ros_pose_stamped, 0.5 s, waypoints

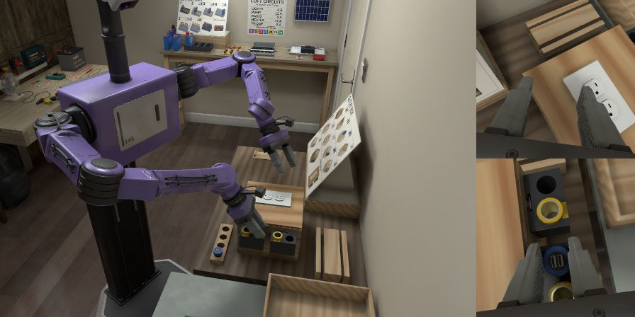R 560 46 147, 49 26 -83, 45 -89 -2, 29. L 508 278 233, 63 -13 -77, -21 -98 0, 49. Base. Camera 1009 -668 934, -51 68 -54, 80 60 1
right_pose: {position: {x: 0.5595, y: 0.0465, z: 0.1471}, orientation: {x: -0.931, y: -0.219, z: -0.283, w: 0.075}}
right_gripper: {position: 0.0291}
left_pose: {position: {x: 0.5080, y: 0.2776, z: 0.2329}, orientation: {x: 0.935, y: -0.098, z: 0.340, w: 0.036}}
left_gripper: {position: 0.0494}
base: {forward: 0.0000, left: 0.0000, turn_left: 0.000}

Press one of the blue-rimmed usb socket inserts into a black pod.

right_pose: {position: {x: 0.5588, y: 0.0463, z: 0.1428}, orientation: {x: -0.931, y: -0.219, z: -0.283, w: 0.076}}
right_gripper: {position: 0.0194}
left_pose: {position: {x: 0.5076, y: 0.2775, z: 0.2328}, orientation: {x: 0.935, y: -0.098, z: 0.340, w: 0.036}}
